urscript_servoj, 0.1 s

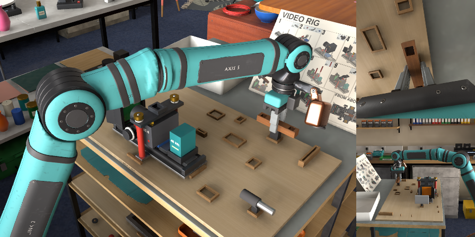R joints 37 22 73 0 85 70, 717 -493 62, 0 0 -100, 96 -29 0, 26. Base. Camera -151 -637 665, 73 39 -57, 47 -88 -1
servoj([0.6447, 0.3885, 1.2700, -0.0007, 1.4813, 1.2234])
rq_move(194)
set_base([0.000, 0.000, 0.0000])

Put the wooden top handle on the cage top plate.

servoj([0.6439, 0.3895, 1.2689, -0.0010, 1.4824, 1.2236])
rq_move(255)
set_base([0.000, 0.000, -0.0002])
